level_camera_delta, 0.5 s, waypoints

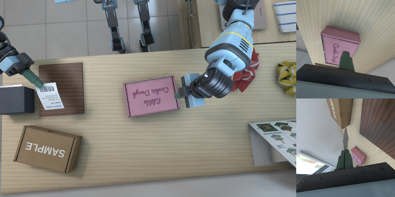R -390 691 138, 64 38 -67, -5 89 45, 0. L 129 724 100, -37 93 -6, 16 0 -99, 0. Base. Camera 860, 2 99 12, 100 -2 0

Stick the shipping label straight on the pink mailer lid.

R690505491500496499499 L500500500500500500500 B500500500
